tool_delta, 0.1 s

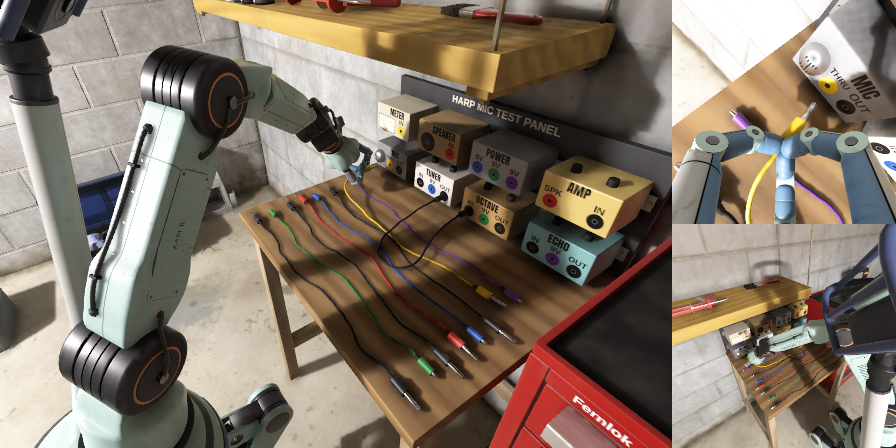R 39 488 887, 45 77 45, 77 -8 -63, 1, tips 0 -10 133, 5 3 130, -8 6 133. Base. Camera 535, -3 60 80, 100 6 0

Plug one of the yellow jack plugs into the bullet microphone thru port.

R505505518500500500499t500505496i496498498m507494494
